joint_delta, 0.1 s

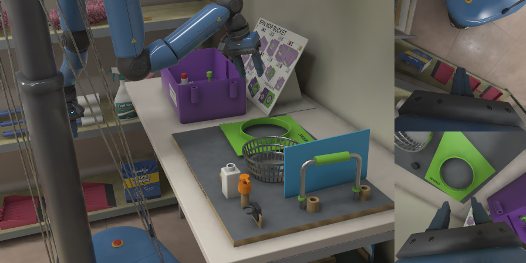R joints 11 -4 123 0 -102 -40, 446 -286 1030, 29 -6 -96, -46 87 -19, 50. L joints 92 -8 59 0 -52 0, 72 432 670, 0 0 -100, -100 -3 0, 0. Torso joints 820. Base. Camera -422 -1358 1487, 47 77 -43, 84 -55 -6

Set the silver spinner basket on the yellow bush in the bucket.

R519495498505505483500 L500499502500500500500 B500500500
